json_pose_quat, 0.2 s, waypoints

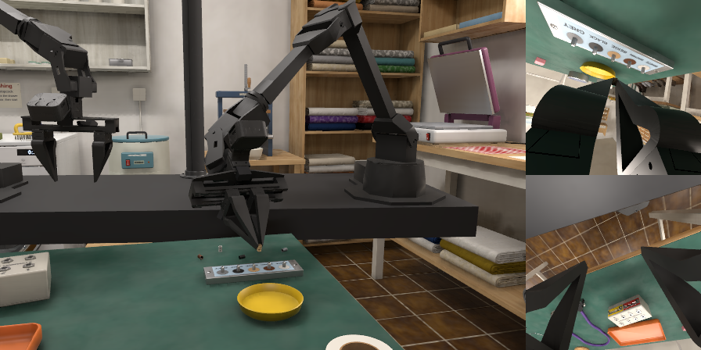R 226 -170 113, 0 -3 -100, 1 100 -3, 66. L 409 142 52, 76 27 -60, -36 93 -3, 5. Camera 975 112 240, -98 7 -17, 7 100 0
{"right": {"position": [0.226, -0.170, 0.113], "rotation": [0.002, -0.003, -1.000, 0.014], "gripper": 0.066}, "left": {"position": [0.409, 0.142, 0.052], "rotation": [0.444, -0.170, 0.877, 0.070], "gripper": 0.005}}

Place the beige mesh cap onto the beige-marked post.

{"right": {"position": [0.227, -0.170, 0.113]}, "left": {"position": [0.410, 0.143, 0.051], "rotation": [0.448, -0.166, 0.876, 0.068], "gripper": 0.000}}
